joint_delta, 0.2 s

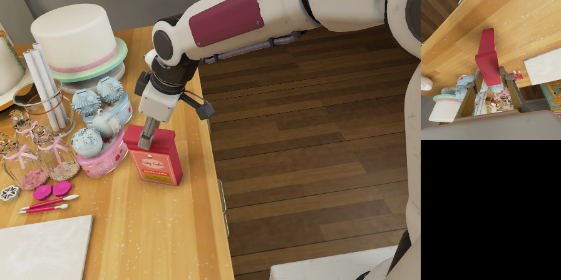R joints -44 12 105 10 35 -33, 406 417 171, 26 40 -88, -92 37 -11, 45. Camera -108 296 624, 71 -2 -70, -12 -99 -10

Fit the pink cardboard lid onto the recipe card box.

R509509489521508480490
